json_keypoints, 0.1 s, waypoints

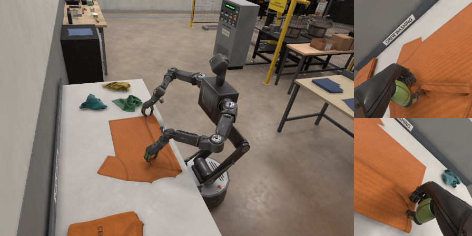R 485 -255 855, 0 0 -100, 100 0 0, 27, tips 15 26 125, 21 68 125, 4 68 125, -12 68 121, -28 70 109. L 590 245 864, 0 0 -100, -100 1 0, 28, tips 15 -25 124, 21 -68 125, 4 -69 125, -13 -69 122, -27 -71 109. Base. Camera 910 1334 2001, -32 -75 -58, -94 34 8
{"right": {"points": [484.9, -254.6, 975.3, 461.2, -254.5, 855.3, 508.5, -254.6, 855.3], "thumb": [14.6, 25.5, 124.5], "index": [21.3, 67.8, 125.3], "middle": [3.9, 67.9, 125.5], "ring": [-12.2, 68.1, 121.4], "little": [-27.8, 70.2, 109.1]}, "left": {"points": [589.6, 245.9, 984.3, 566.1, 245.6, 864.2, 614.1, 245.2, 864.4], "thumb": [14.7, -25.4, 124.0], "index": [21.3, -68.3, 125.1], "middle": [3.8, -68.6, 125.2], "ring": [-12.6, -69.0, 121.5], "little": [-27.5, -70.7, 109.2]}, "base": [0.0, 0.0, 0.000]}

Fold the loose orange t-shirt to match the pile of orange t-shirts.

{"right": {"points": [492.0, -254.4, 975.3, 463.6, -253.6, 855.4, 519.3, -253.7, 855.2], "thumb": [14.6, 21.0, 124.5], "index": [21.3, 72.8, 125.3], "middle": [3.9, 73.0, 125.5], "ring": [-12.2, 73.0, 121.4], "little": [-27.8, 75.2, 109.1]}, "left": {"points": [596.7, 244.8, 984.0, 568.5, 244.8, 864.1, 624.7, 244.9, 864.0], "thumb": [14.7, -20.9, 124.0], "index": [21.3, -72.7, 125.1], "middle": [3.8, -72.9, 125.2], "ring": [-12.6, -73.5, 121.5], "little": [-27.3, -75.6, 109.2]}}
